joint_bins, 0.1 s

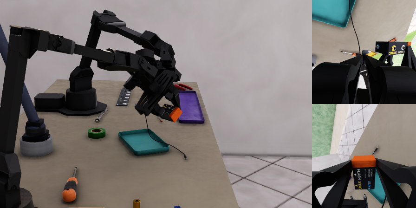R joints 51 14 93 -18 35 -70, 429 -71 159, 53 37 -77, -55 -54 -64, 39. L joints 43 26 76 50 62 -110, 367 -1 169, -22 -72 -66, 77 -55 34, 5. Camera 388 -1291 538, -1 96 -28, 100 1 2

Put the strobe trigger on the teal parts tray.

128 128 128 128 128 128 114 128 128 128 128 128 128 0
